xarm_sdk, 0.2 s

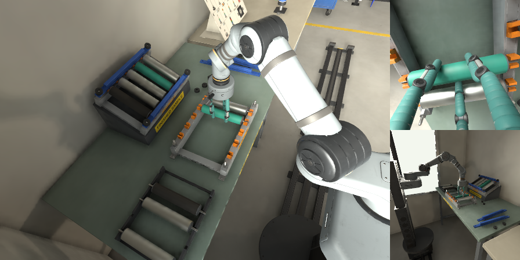R 579 -234 65, 0 0 -100, 87 50 0, 56. Base. Camera 329 341 799, 35 -49 -80, -88 -47 -10
arm.set_servo_cartesian([579.5, -234.2, 64.6, -179.9, 0.0, 119.9])
arm.set_gripper_position(374)
base.move(0.0, 0.0, 0.0)

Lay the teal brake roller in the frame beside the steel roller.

arm.set_servo_cartesian([579.6, -233.7, 63.6, -179.5, -0.4, 120.0])
arm.set_gripper_position(442)
base.move(0.0, -0.1, 0.0)
